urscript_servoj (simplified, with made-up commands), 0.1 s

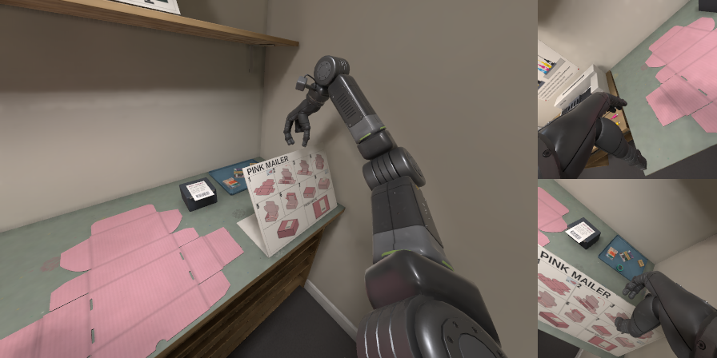R joints 111 66 -63 65 78 -104 -3, 486 -537 313, -21 1 -98, 98 -1 -21, 44, tips 15 17 124, 24 76 126, 6 77 125, -10 40 66, -22 39 60. L joints 48 65 -17 133 64 -99 46, 411 299 170, 0 0 -100, -100 0 0, 96, tips 15 12 123, 21 -106 124, 4 -106 125, -13 -107 122, -28 -104 102. Torso joints 220. Base. Head -41 28. Camera 118 -61 528, 61 -59 -54, -66 -75 7
right: servoj([1.9293, 1.1456, -1.0939, 1.1272, 1.3667, -1.8100, -0.0532])
right: rq_move(138)
right: set_thumb([0.015, 0.017, 0.124])
right: set_index([0.024, 0.076, 0.126])
right: set_middle([0.006, 0.077, 0.125])
right: set_ring([-0.010, 0.040, 0.066])
right: set_little([-0.022, 0.039, 0.060])
left: servoj([0.8451, 1.1422, -0.3005, 2.3250, 1.1236, -1.7218, 0.8044])
left: rq_move(0)
left: set_thumb([0.015, 0.012, 0.123])
left: set_index([0.021, -0.106, 0.124])
left: set_middle([0.004, -0.106, 0.125])
left: set_ring([-0.013, -0.107, 0.122])
left: set_little([-0.028, -0.104, 0.102])
set_torso([0.220])
set_base([0.000, 0.000, 0.0000])
set_head([-0.7233, 0.4815])

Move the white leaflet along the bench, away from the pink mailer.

right: servoj([1.8686, 1.1833, -1.0894, 1.1812, 1.3879, -1.7643, -0.0339])
right: rq_move(139)
right: set_thumb([0.015, 0.018, 0.124])
right: set_ring([-0.010, 0.040, 0.065])
set_base([0.000, 0.000, 0.0001])
set_head([-0.7218, 0.4817])
